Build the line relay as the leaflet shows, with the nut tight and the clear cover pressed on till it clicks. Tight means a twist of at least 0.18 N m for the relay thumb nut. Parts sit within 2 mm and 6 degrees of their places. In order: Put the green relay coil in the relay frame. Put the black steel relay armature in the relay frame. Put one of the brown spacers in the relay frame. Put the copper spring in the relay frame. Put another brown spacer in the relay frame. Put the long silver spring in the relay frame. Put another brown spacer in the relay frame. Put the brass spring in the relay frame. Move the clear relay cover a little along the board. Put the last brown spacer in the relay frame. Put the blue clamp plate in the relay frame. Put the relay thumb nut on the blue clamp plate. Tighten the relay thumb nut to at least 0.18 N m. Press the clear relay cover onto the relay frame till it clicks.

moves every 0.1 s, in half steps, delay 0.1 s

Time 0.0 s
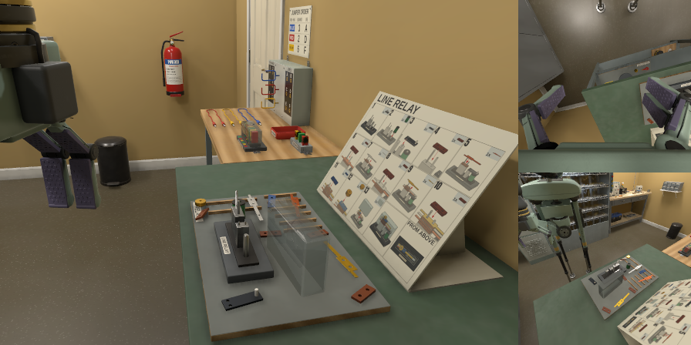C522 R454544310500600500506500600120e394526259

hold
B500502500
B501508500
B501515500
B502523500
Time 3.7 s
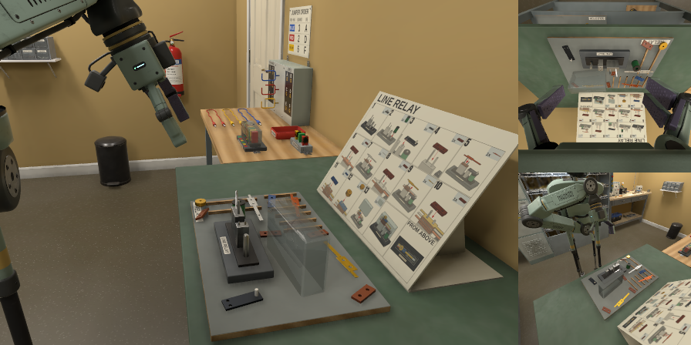C522 R466545396541591510477500597120e419520308

hold
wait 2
R504508508502504501460
R510518517504510505460
R518534533506518512460e549498525
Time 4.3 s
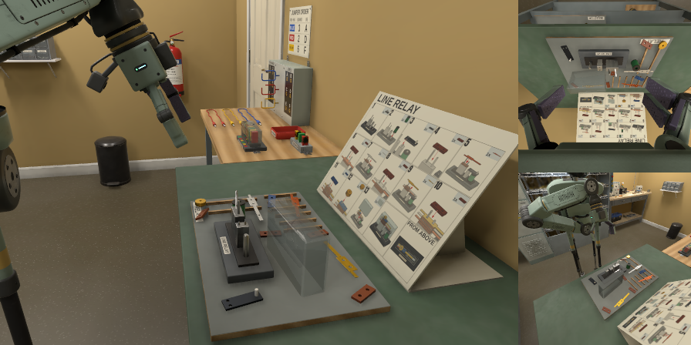C522 R467546397540591509479499598118e420520308

R527548544507528517460e574502538
R536564560508538523460e599514554
R540574571509544526460e613530566
R543580578509546526460e605526573
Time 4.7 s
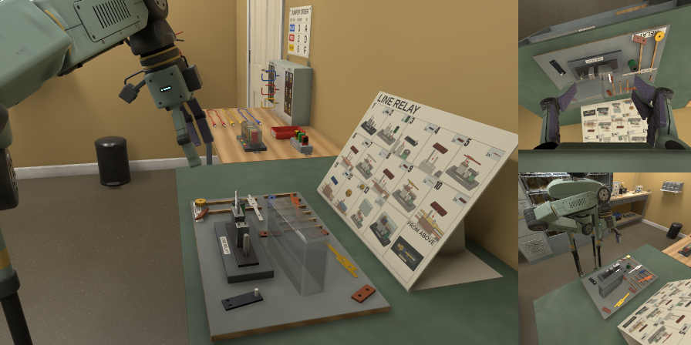C522 R473557407529596506501493600086e434520316

R544582576506548526500e594526578
R542578575502548524500e588534580
R542578575502548524500e578534580
R538572567500544520500
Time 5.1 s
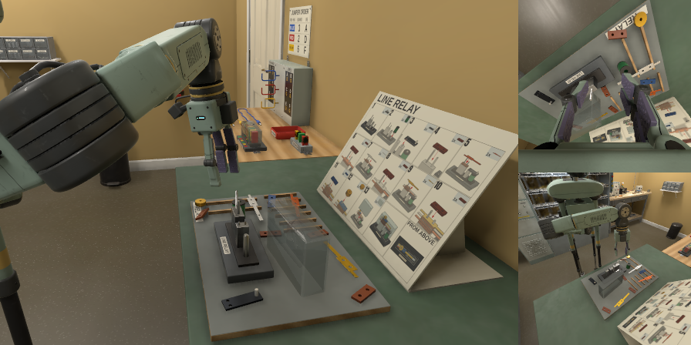C522 R481573423512599502536494593051e454526332

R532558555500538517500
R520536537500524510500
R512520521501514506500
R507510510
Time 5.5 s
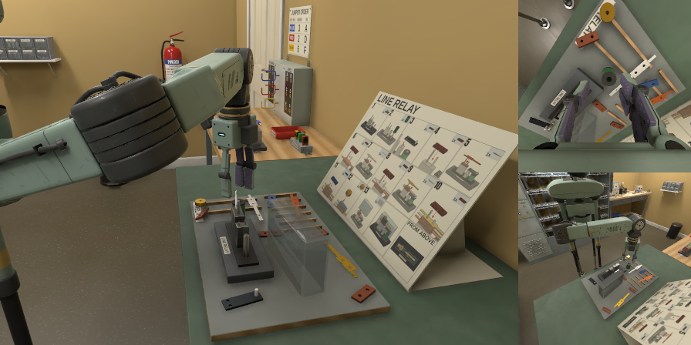C522 R487584433501600500557500582051e464530345

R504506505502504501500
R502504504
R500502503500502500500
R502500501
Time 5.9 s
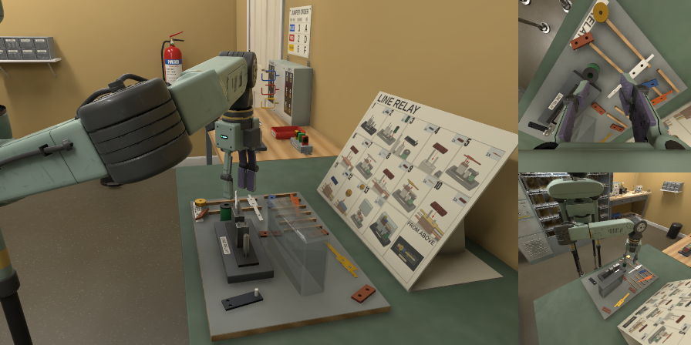C522 R488585434500600500559500581051e465531347

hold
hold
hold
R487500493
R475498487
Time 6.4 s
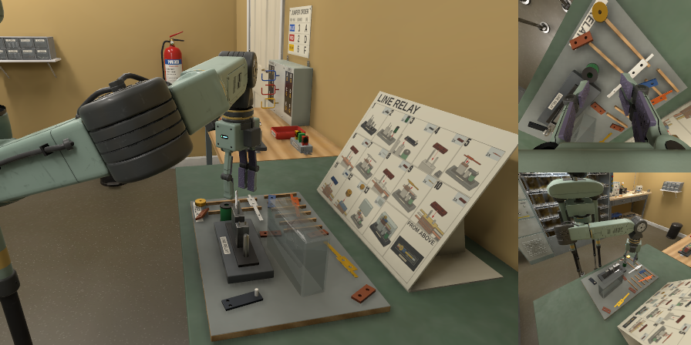C522 R488585434500600500559500581051e465531347

R471498482
R474498484
R483500490
R491500496
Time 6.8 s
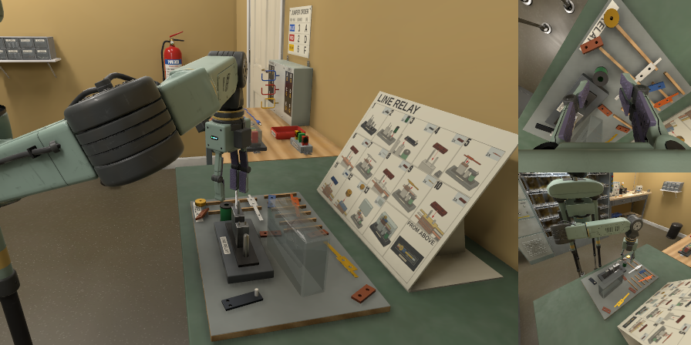C522 R483585431500600500559500581051e463530343

hold
R498500499
hold
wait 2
R500510500500500500492
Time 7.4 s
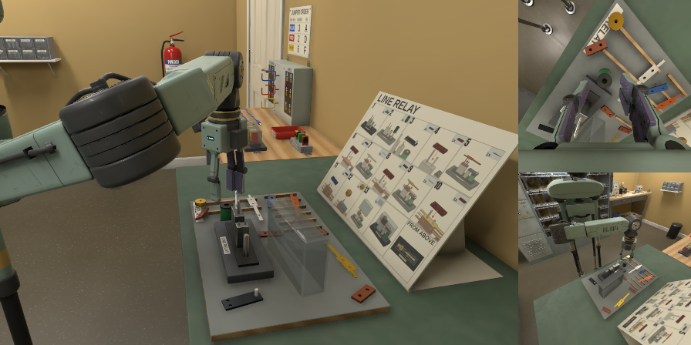C522 R481585431500600500559500581051e463530343

R498522499
R498534499
R498536499
R500534500
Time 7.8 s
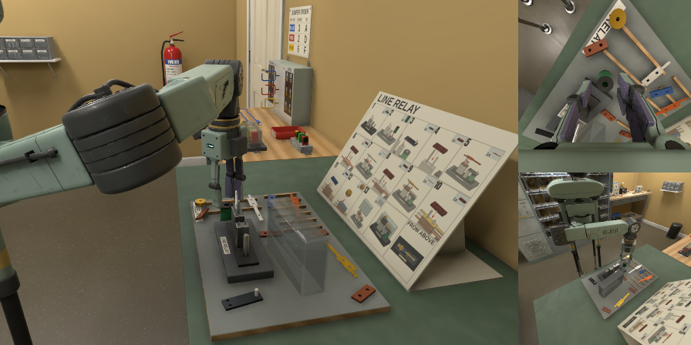C522 R481590431500600500559500581043e463532342

R500526500500500500479
R500516500
hold
hold
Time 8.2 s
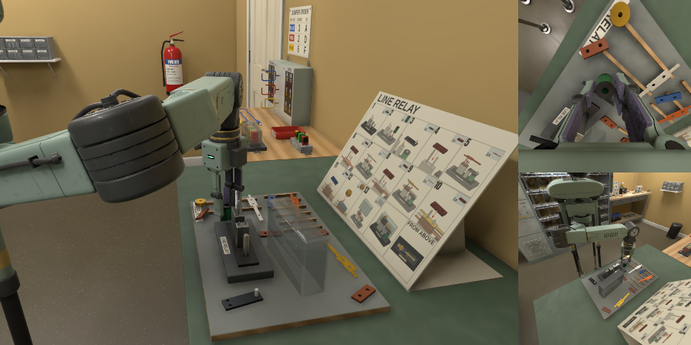C522 R481595431500600500559500581029e464534342

hold
hold
R500500500500500500491
hold
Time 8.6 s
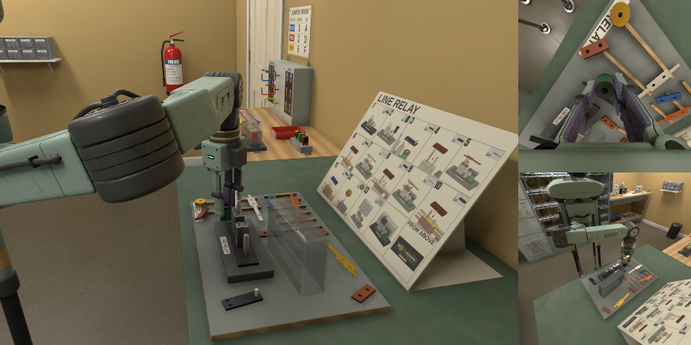C522 R481595431500600500559500581028e464534342

hold
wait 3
R500498500
R500486500
R500470500
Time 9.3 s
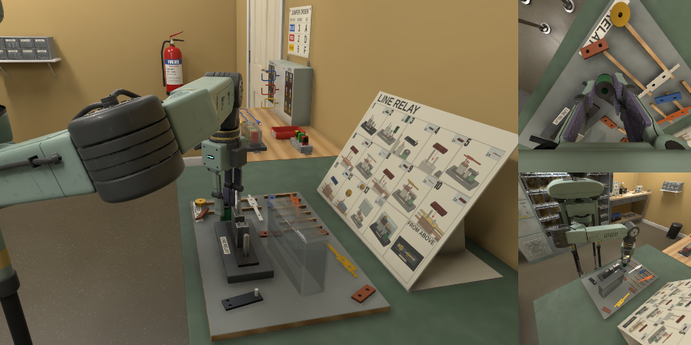C522 R481595431500600500559500581028e464534342

R500442500
R502418497
R505398486
R508390469500504500500
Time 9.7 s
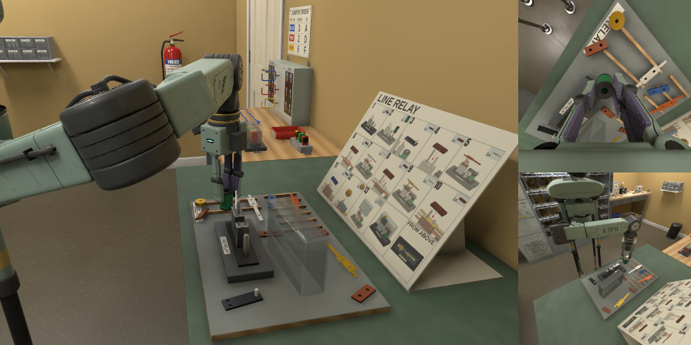C522 R481584430500600500559500581028e462530342

R515410442500524500500
R522438418499548502500
R530466396499560502500
R532484387500560500500
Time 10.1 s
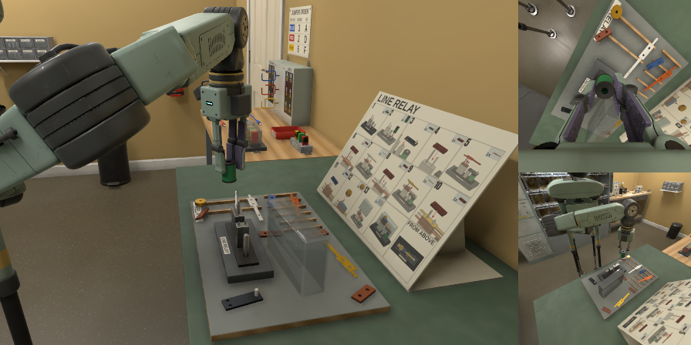C522 R485564417500600500576500566028e452521332

R531496392500560500500
R527504408500556500500
R519512435497542500500
R512520457497524500500
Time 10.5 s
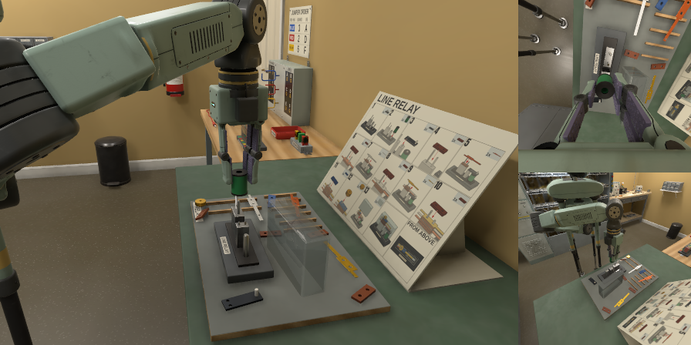C522 R491564396500600501595500530028e442521321

R508528471498510499500
R506532477
R503536485
R504538491500500500500
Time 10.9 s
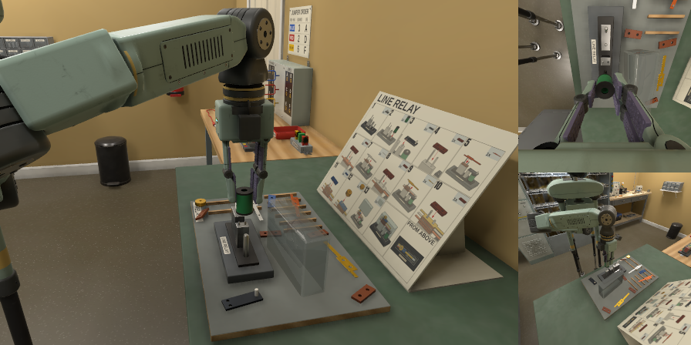C522 R493569391500600500597500523028e440523319

R501534496
R501524498
R500514500
R500508500
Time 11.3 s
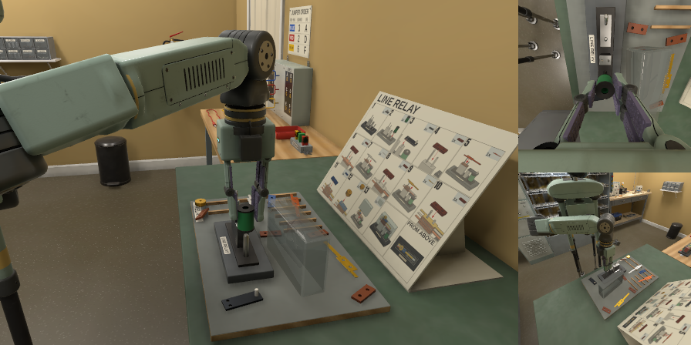C522 R493576389500600500597500523028e440527317

hold
hold
hold
R500502500
R500504503
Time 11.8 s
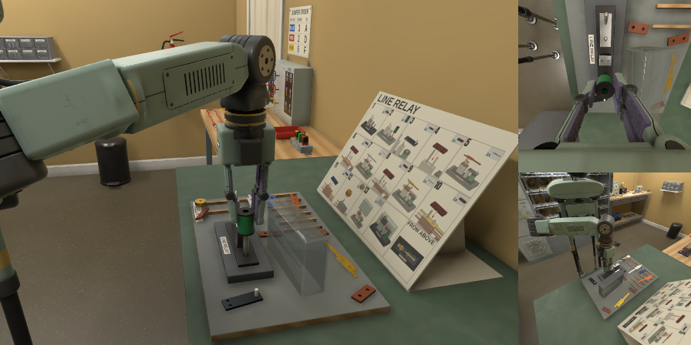C522 R493577389500600500597500523028e440527317

R500508503499502502500e500496503
R500508500e500496503
R500506500e499496502
R500506500
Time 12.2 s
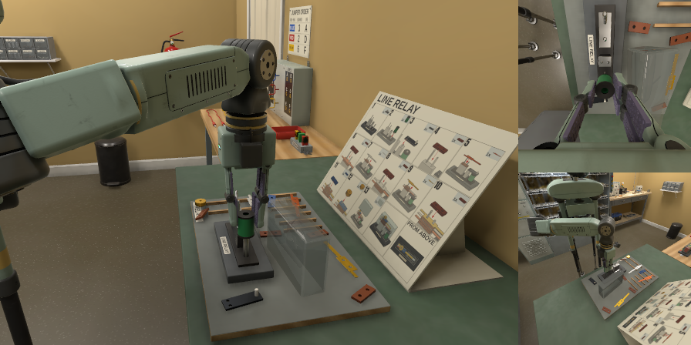C522 R493579389499600500598501522028e440527317

R500506500
R500508500
R500510500
R500512500
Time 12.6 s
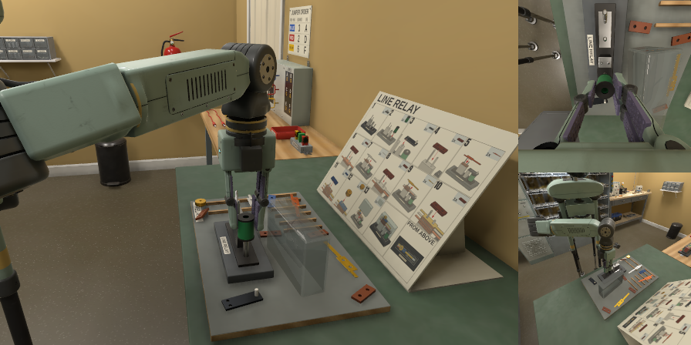C522 R493580390499600500598501522028e440527317

R500512500
R500510500
R500510500
R500510500
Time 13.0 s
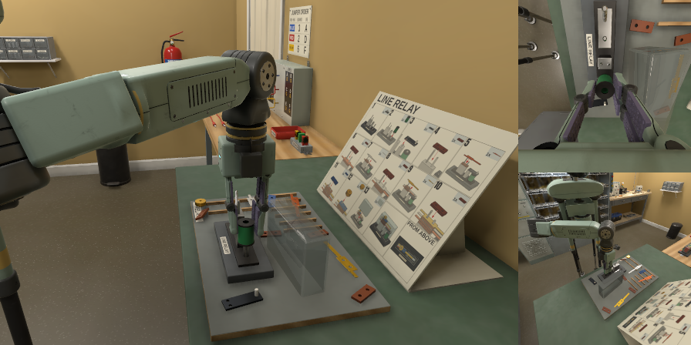C522 R493582390499600500598501522028e441528317

R500512500
R500512500
R500510500
R500510500
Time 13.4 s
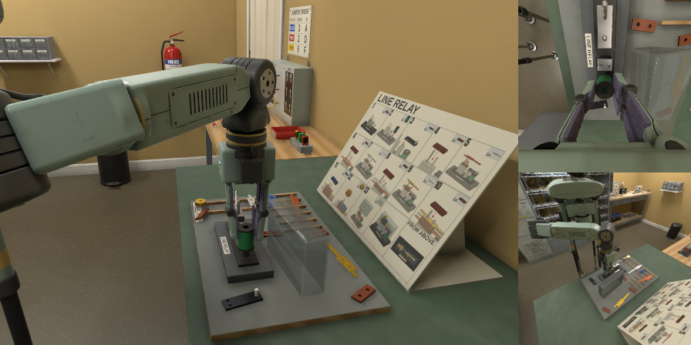C522 R493585390499600500598501522028e441529316

R500510500
R500512500
R500510500
R500510500
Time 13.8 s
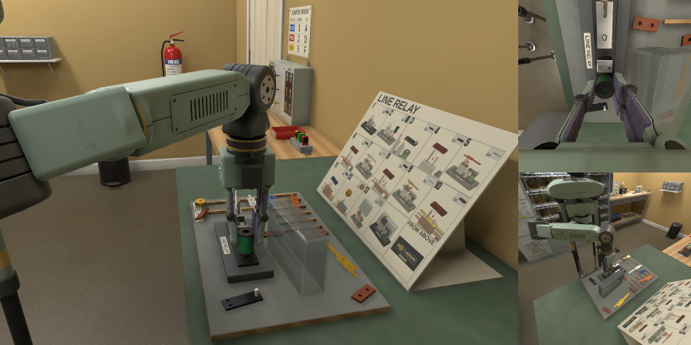C522 R493587390499600500598501522028e441530316

R500510500
R500508500
R500504500
hold
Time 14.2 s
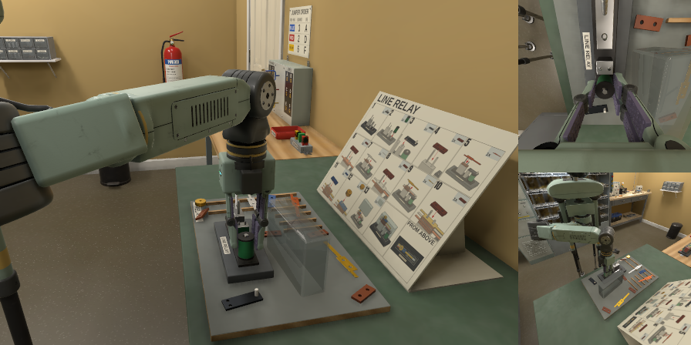C522 R493589390499600500598501522028e442531316

hold
R500502500500500500510
R500502500500500500507
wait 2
R500492500
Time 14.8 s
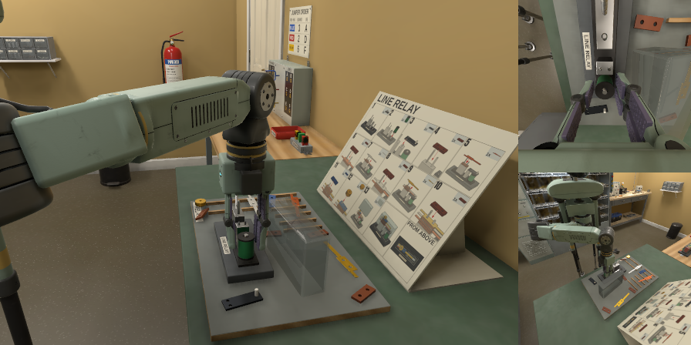C522 R493589390499600500598501522035e442531316

R500478500
R500466493500502500505
R497458480500506500500
R495464472500524500500
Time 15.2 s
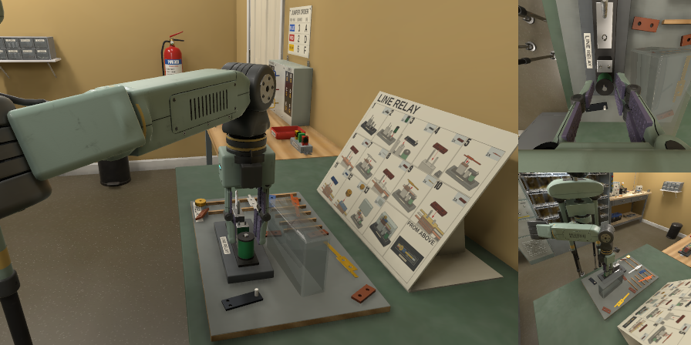C522 R493586389499600500598501522036e441530316

R497482473500550500500e479494488
R499502470500572500500e483510483
R498516464500578500500e478510479
R494520457500580500500
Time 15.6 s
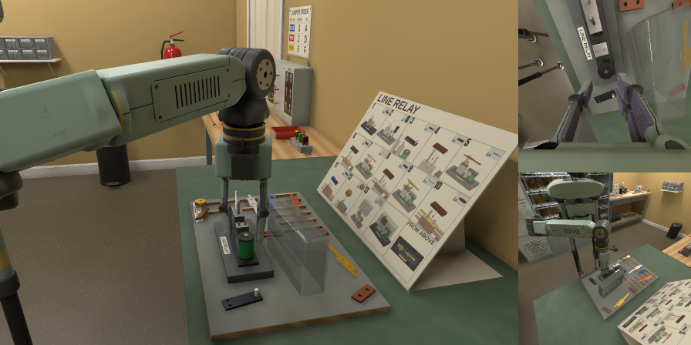C522 R493581383500600500600500490040e436529313

R494522454500578500500e468506477
R497522453500578500500e471522475
R497524453500578500500e470518476
R497524456500574500500
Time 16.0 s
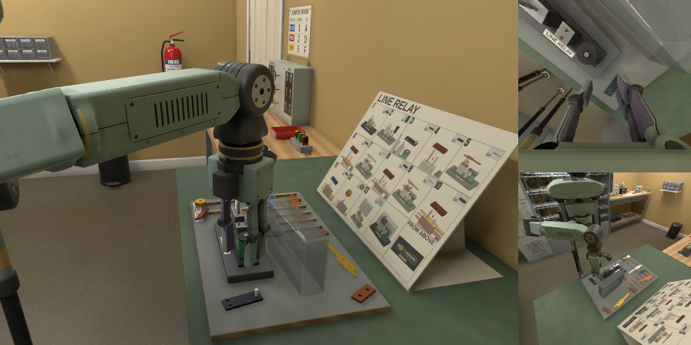C522 R492586374500600500579500439040e430531308

R497522463500568500500
R497522473500550500500
R499524484498524499500
R500522493
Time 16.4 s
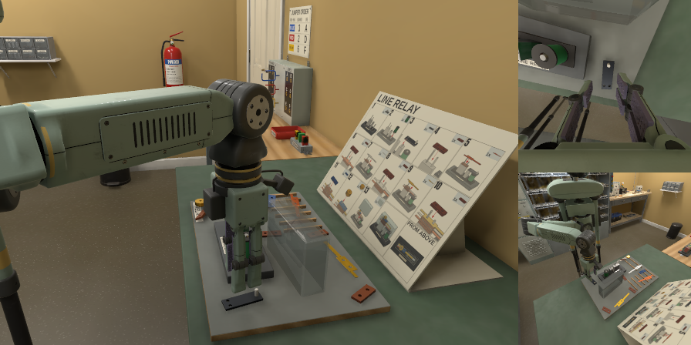C522 R491591366500600501543501410040e424530305

R500514497500500500500
hold
hold
hold
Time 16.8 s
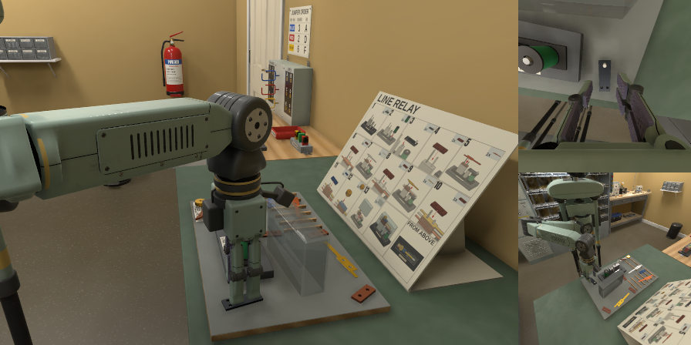C522 R491594365500600500540500408040e424531305

hold
R502510501500500500492
R502520501
R502526501
R500524500
R500520500
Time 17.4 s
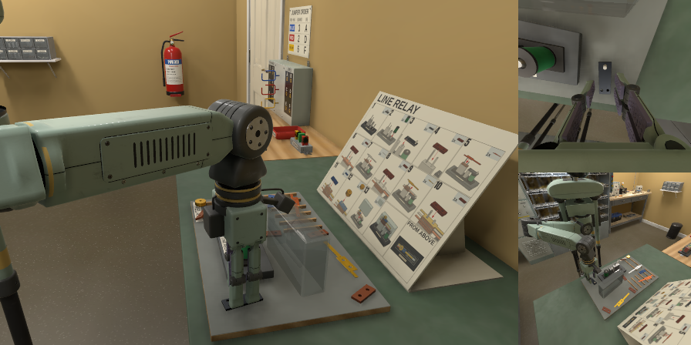C522 R491598366500600500540500408032e425533304

R500518500500502500483
hold
hold
hold
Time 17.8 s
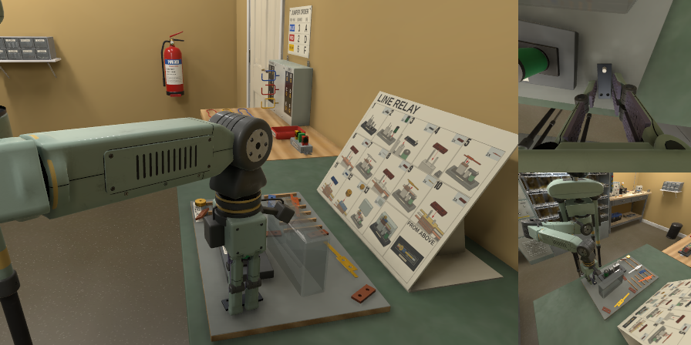C522 R491600366500600500539500408022e425534304

hold
hold
R499502502500500500490
hold
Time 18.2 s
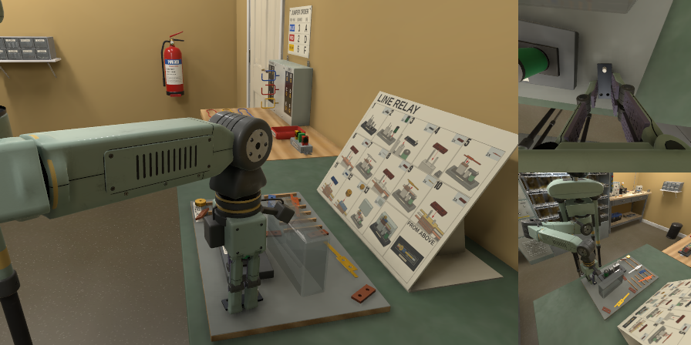C522 R491600366500600500539500408021e425534304

hold
hold
R500500500
R500488500
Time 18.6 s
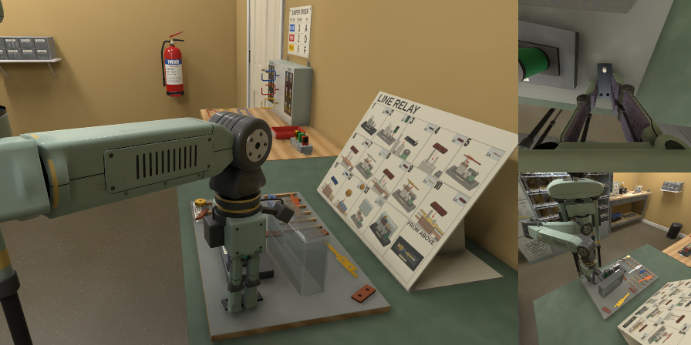C522 R491600366500600500539500408021e425534304

R500470503
R501438508
R500418517500502500500
R501426526500518500500e515486513
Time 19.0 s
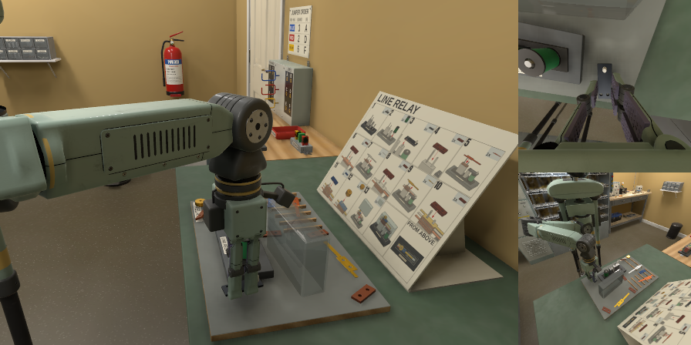C522 R491592367500600500539500408021e425531305

R501452530499536502500e523498512
R502472531499558502500e525498513
R501480530500572500500e522498514
R499486532500578500500e518494513
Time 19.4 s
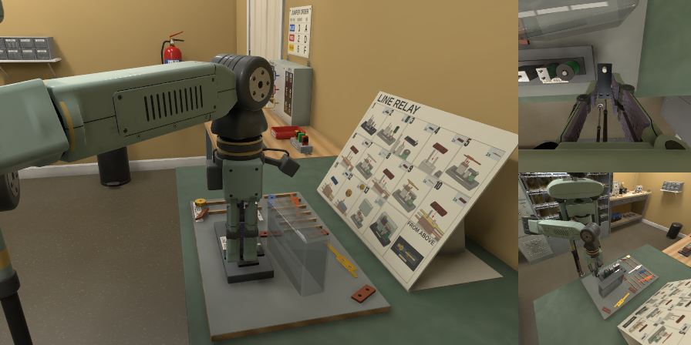C522 R491582374500600500504500400021e429528309

R501490533500580500500e522500514
R502492538500582500500e524492518
R501492543500580500500e527498517
R501492543500580500500e528496520
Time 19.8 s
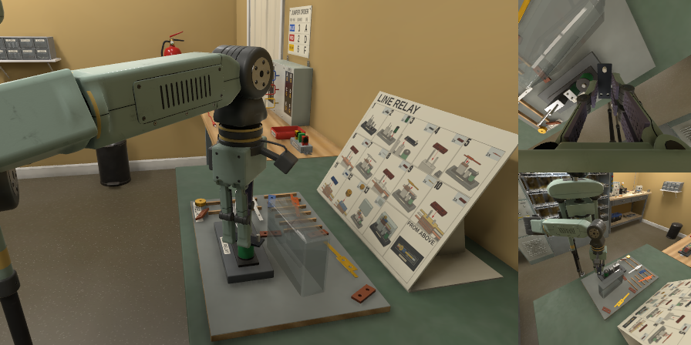C522 R492580380500600500455500411021e433528311

R503494544501580498500e530504519
R502494546501578498500e531502522
R501496543500576500500e527494524
R501498533500566500500e523502519
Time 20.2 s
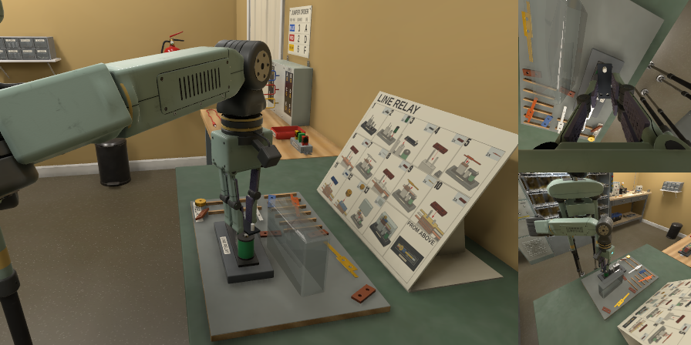C522 R492579389500600500414500449021e439527316

R500500520502552501500e517510510
R501508513502530501500e512510504
R500514510e509506504
R500514507
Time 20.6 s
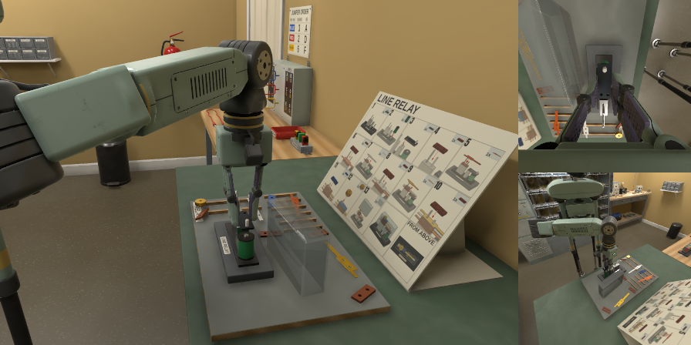C522 R492580394500600500403500477021e443528319

R500508503
hold
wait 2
R500502500
R500506500
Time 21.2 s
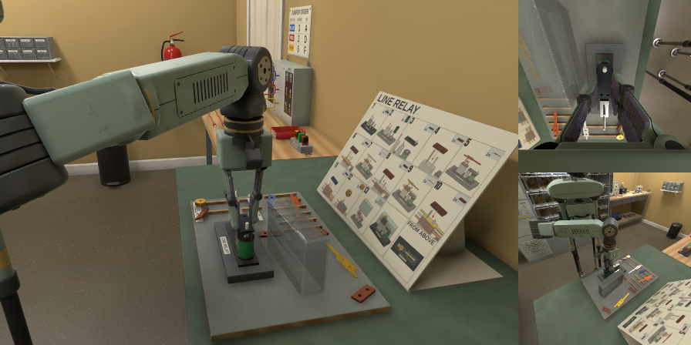C522 R492581394500600500403500477021e444529319

R500508500501502498500
R498508499
R498508499500500500500
R500506500
